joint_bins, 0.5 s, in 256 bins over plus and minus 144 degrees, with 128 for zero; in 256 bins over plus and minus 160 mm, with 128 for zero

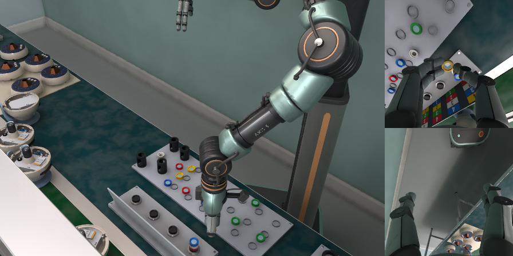R joints 6 0 109 0 -115 -90, 432 -237 266, 0 0 -100, 0 100 0, 126, tips 0 -75 146, 12 74 147, -12 74 147. L joints -40 52 78 62 -44 -96, 164 567 70, 0 0 -100, -14 99 0, 16, tips 0 17 145, 12 -17 146, -12 -16 146. Torso joints 931. Base. Camera 61 1229 893, 18 -77 -61, -97 -23 1

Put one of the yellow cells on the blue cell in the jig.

128 128 128 128 128 128 255 128 128 128 128 128 128 128 128 128 137 126 119 130 124 125 3 128 128 128 128 128 128 128 128 128 128 128 128 128
